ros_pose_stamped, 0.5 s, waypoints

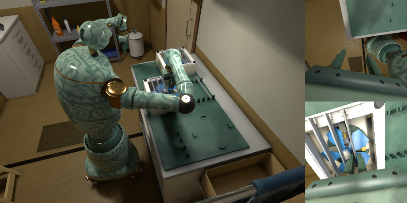R 458 -231 943, 0 0 -100, 91 -41 0, 11. L 429 250 994, 0 0 -100, -69 -72 0, 60. Base. Camera -96 -816 1659, 39 56 -73, 80 -60 -4
right_pose: {position: {x: 0.4576, y: -0.2308, z: 0.9429}, orientation: {x: -0.841, y: -0.542, z: -0.002, w: 0.001}}
right_gripper: {position: 0.0109}
left_pose: {position: {x: 0.4293, y: 0.2495, z: 0.9940}, orientation: {x: 0.928, y: -0.374, z: 0.001, w: 0.000}}
left_gripper: {position: 0.0604}
base: {forward: 0.0000, left: 0.0000, turn_left: 0.000}

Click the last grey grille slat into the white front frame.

right_pose: {position: {x: 0.4599, y: -0.2327, z: 0.9610}, orientation: {x: -0.841, y: -0.542, z: -0.001, w: 0.001}}
right_gripper: {position: 0.0198}
left_pose: {position: {x: 0.4291, y: 0.2493, z: 0.9940}, orientation: {x: 0.928, y: -0.374, z: 0.001, w: 0.000}}
